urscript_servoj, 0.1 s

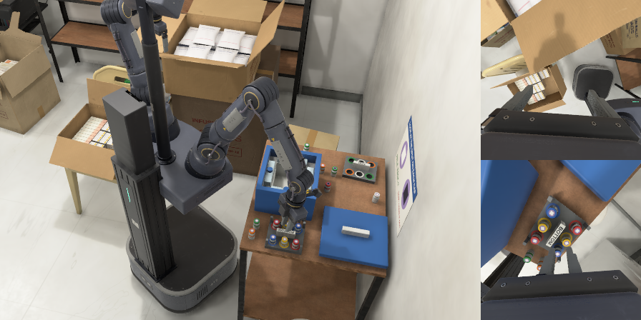R joints 57 13 -30 110 -3 42 -65, 73 -562 108, -13 4 -99, -30 -95 0, 21. L joints 28 -2 -4 98 -18 74 -29, 311 455 292, 0 0 -100, 0 -100 0, 110. Torso joints 512. Base. Camera -754 -1111 1436, 51 48 -72, 71 -71 2
servoj([0.9939, 0.2222, -0.5239, 1.9153, -0.0599, 0.7350, -1.1283]) # right
rq_move(205) # right
servoj([0.4959, -0.0424, -0.0667, 1.7161, -0.3096, 1.2892, -0.5027]) # left
rq_move(0) # left
set_torso([0.512])
set_base([0.000, 0.000, 0.0000])

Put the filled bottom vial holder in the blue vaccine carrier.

servoj([1.0020, 0.2160, -0.5348, 1.9139, 0.0108, 0.7465, -1.0354]) # right
set_base([0.000, 0.000, -0.0001])
